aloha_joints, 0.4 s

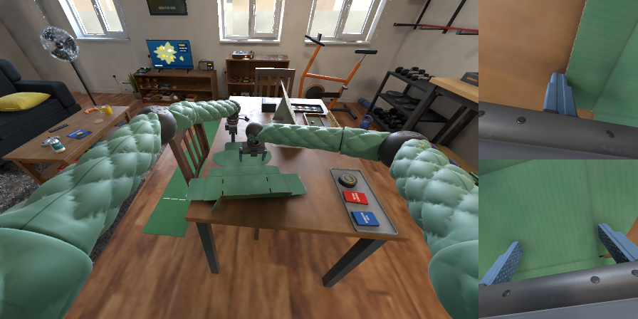R joints 79 30 -95 90 -112 72 -119, 876 -72 17, 23 1 -97, 5 -100 0, 110. L joints 87 4 -113 37 107 -74 -56, 1049 34 20, -2 1 -100, -100 -5 2, 0. Torso joints 620. Base. Head 0 40. Camera 151 -2 638, 76 0 -65, 0 -100 0
[1.513, 0.078, -1.978, 0.648, 1.871, -1.287, -0.984, 0.00, 1.380, 0.530, -1.657, 1.571, -1.959, 1.264, -2.077, 1.00, 0.620, 0.000, 0.000, 0.000, -0.002, 0.700]

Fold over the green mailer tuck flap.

[1.557, 0.100, -1.984, 0.705, 1.951, -1.380, -0.970, 0.00, 1.375, 0.528, -1.660, 1.568, -1.971, 1.256, -2.069, 1.00, 0.619, 0.000, 0.000, 0.000, -0.003, 0.700]
